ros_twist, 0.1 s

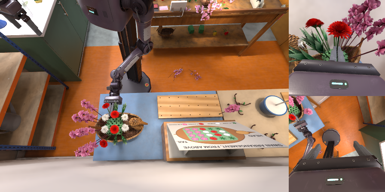R 401 -193 536, 0 0 -100, 0 -100 0, 110. L 555 199 142, 95 31 4, 31 -91 -27, 2. Base. Camera 659 493 960, -34 -16 -92, -39 92 -2

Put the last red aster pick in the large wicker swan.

right_twist: {linear: {x: 0.000, y: 0.005, z: 0.001}, angular: {x: 0.00, y: 0.00, z: 0.00}}
right_gripper: {position: 0.110}
left_twist: {linear: {x: 0.000, y: 0.003, z: -0.001}, angular: {x: 0.00, y: 0.00, z: 0.00}}
left_gripper: {position: 0.015}
cmd_vel: {linear: {x: 0.000, y: 0.000}, angular: {z: 0.00}}
